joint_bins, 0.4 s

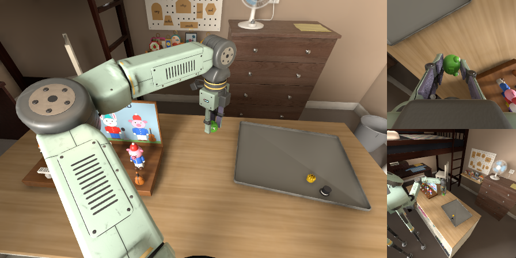R joints -51 110 85 100 69 91 -107, 725 -14 938, 1 0 -100, -84 55 -1, 35. Torso joints 616. Base. Head 5 42. Camera 240 7 1352, 74 6 -67, 9 -100 0

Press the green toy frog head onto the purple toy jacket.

62 135 103 157 112 138 131 56 128 128 128 128 128 128
